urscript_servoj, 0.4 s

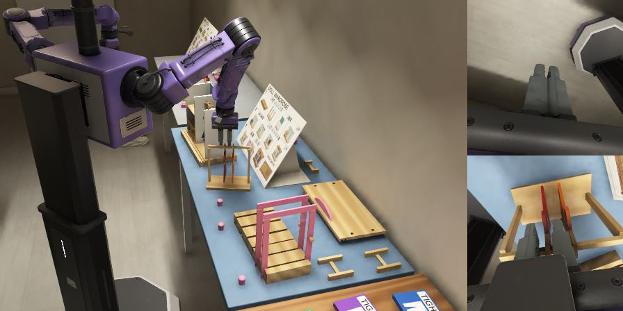R joints 131 34 21 119 -59 -48 36, 421 -236 165, -1 -1 -100, 53 -85 0, 20. L joints 152 72 32 112 -41 -105 -146, 443 370 348, 0 0 -100, -50 -87 0, 4. Torso joints 829. Base. Camera -804 -1130 962, 72 50 -49, 58 -82 1
servoj([2.2824, 0.5946, 0.3661, 2.0728, -1.0384, -0.8332, 0.6285]) # right
rq_move(200) # right
servoj([2.6593, 1.2547, 0.5607, 1.9545, -0.7106, -1.8357, -2.5477]) # left
rq_move(243) # left
set_torso([0.829])
set_base([0.000, 0.000, 0.0000])

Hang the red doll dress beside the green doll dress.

rq_move(254) # right
servoj([2.6594, 1.2550, 0.5605, 1.9549, -0.7121, -1.8355, -2.5475]) # left
rq_move(235) # left
